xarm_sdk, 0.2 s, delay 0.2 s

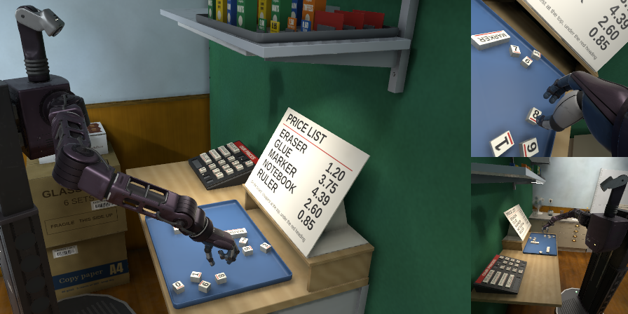R 237 -641 69, 1 2 -100, 93 -38 0, 30, tips 12 18 104, 20 61 106, 5 61 105, -9 34 56, -18 33 50. Base. Camera -322 -1334 758, 60 69 -40, 75 -66 1
arm.set_servo_cartesian([237.3, -641.0, 68.9, 179.8, -1.2, 67.8])
arm.set_gripper_position(318)
arm.move_thumb(12.2, 18.0, 104.4)
arm.move_index(20.0, 60.8, 105.6)
arm.move_middle(5.1, 60.7, 105.1)
arm.move_ring(-8.6, 33.7, 55.9)
arm.move_little(-17.6, 33.1, 50.0)
base.move(0.0, 0.0, 0.0)

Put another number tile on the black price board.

arm.set_servo_cartesian([234.3, -646.2, 48.7, 179.7, 0.1, 72.9])
arm.set_gripper_position(316)
arm.move_thumb(12.3, 17.7, 104.4)
arm.move_index(20.0, 60.5, 105.6)
arm.move_middle(5.1, 60.8, 105.1)
arm.move_ring(-8.6, 33.6, 55.8)
arm.move_little(-18.0, 33.2, 49.4)
base.move(-0.1, -0.1, 0.0)
